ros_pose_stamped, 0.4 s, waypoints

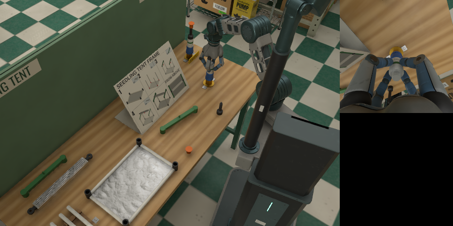R 391 495 131, 0 0 -100, -2 -100 0, 30, tips 0 -25 157, 25 0 157, 0 25 158, -25 0 157. Base. Camera -911 157 1336, 58 26 -77, 41 -91 0
pose: {position: {x: 0.3909, y: 0.4947, z: 0.1309}, orientation: {x: 1.000, y: -0.010, z: -0.002, w: 0.001}}
gripper: {position: 0.0305}
thumb: {thumb_x: 0.0000, thumb_y: -0.0245, thumb_z: 0.1569}
index: {index_x: 0.0246, index_y: 0.0000, index_z: 0.1572}
middle: {middle_x: 0.0000, middle_y: 0.0249, middle_z: 0.1577}
ring: {ring_x: -0.0250, ring_y: 0.0000, ring_z: 0.1572}
base: {forward: 0.0000, left: 0.0000, turn_left: 0.000}

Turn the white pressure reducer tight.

pose: {position: {x: 0.3884, y: 0.4930, z: 0.1795}, orientation: {x: 0.953, y: 0.302, z: -0.002, w: 0.002}}
gripper: {position: 0.0496}
thumb: {thumb_x: 0.0000, thumb_y: -0.0363, thumb_z: 0.1571}
index: {index_x: 0.0366, index_y: 0.0000, index_z: 0.1576}
middle: {middle_x: 0.0000, middle_y: 0.0371, middle_z: 0.1571}
ring: {ring_x: -0.0359, ring_y: 0.0000, ring_z: 0.1575}
base: {forward: 0.0001, left: 0.0000, turn_left: 0.000}
